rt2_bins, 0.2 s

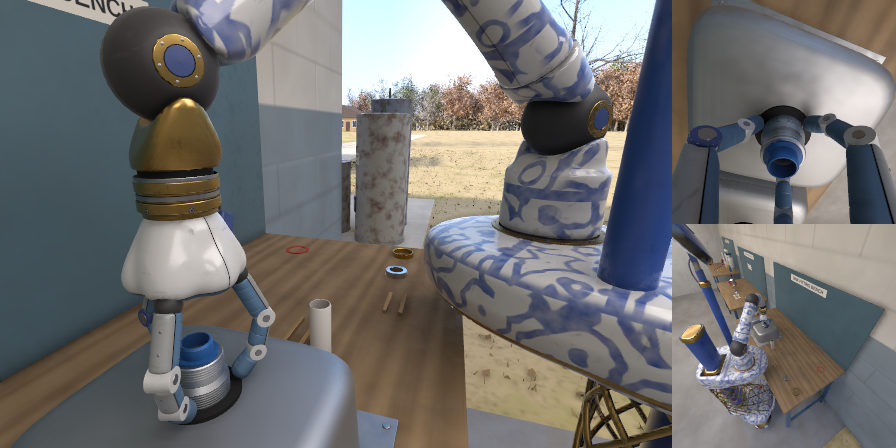R 180 518 137, -1 1 -100, -96 -27 1, 52, tips 0 -35 146, 30 17 145, -29 16 146. Base. Camera -91 616 349, 69 -67 -27, -70 -72 0

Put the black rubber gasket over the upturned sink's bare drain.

0 128 128 129 128 128 128 146 128 125 128 131 130 129 125 131 128 128 128 128
